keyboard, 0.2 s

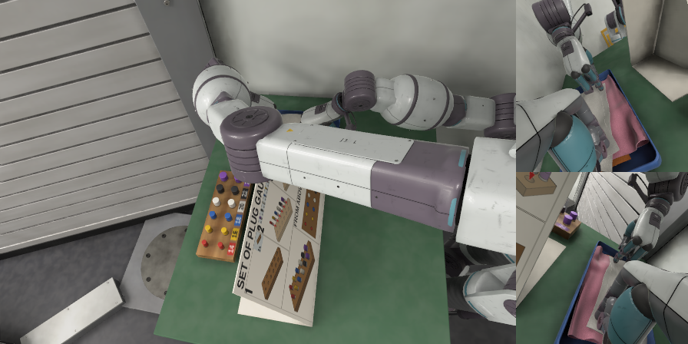R 65 918 680, 3 100 -1, -94 3 34, 0, tips 30 54 100, 26 60 154, 8 54 93. L -108 909 737, 0 100 -1, -100 0 10, 0, tips 30 -54 100, 26 -59 153, 8 -55 93. Base. Camera 945, -12 84 53, 99 14 0

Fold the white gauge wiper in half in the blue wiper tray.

L> f2
